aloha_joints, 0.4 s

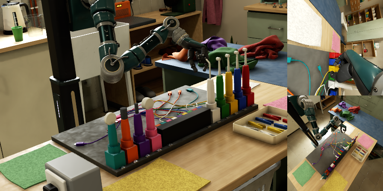R joints -24 31 33 128 -2 -92 9, 285 -525 150, -32 -47 -82, 82 -58 1, 10, tips 15 29 124, 15 64 125, 6 44 74, -10 40 66, -21 39 60. Torso joints 783. Base. Camera -936 -1890 710, 53 78 -34, 81 -58 -8
[-0.418, 0.543, 0.582, 2.243, -0.043, -1.598, 0.165, 0.10, 0.015, 0.029, 0.124, 0.015, 0.064, 0.125, 0.006, 0.044, 0.074, -0.010, 0.040, 0.066, -0.021, 0.039, 0.060, 0.783, 0.000, 0.000, 0.000]

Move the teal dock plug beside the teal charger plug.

[-0.306, 0.504, 0.531, 1.997, -0.215, -1.605, 0.317, 0.10, 0.015, 0.029, 0.124, 0.015, 0.065, 0.125, 0.006, 0.044, 0.075, -0.010, 0.040, 0.067, -0.021, 0.039, 0.060, 0.783, 0.000, 0.000, 0.000]
